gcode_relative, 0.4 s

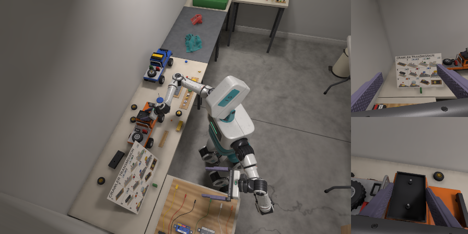R 572 -363 1008, 60 -46 -65, -61 -79 0, 75. L 364 366 1307, 82 -48 -30, -50 -86 1, 128. Base. Camera 546 661 2441, -12 -54 -84, -95 31 -7

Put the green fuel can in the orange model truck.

T1 G91 G1 X-0.1 Y0.0 Z0.5 A0.0 B0.0 C0.0 S90.2
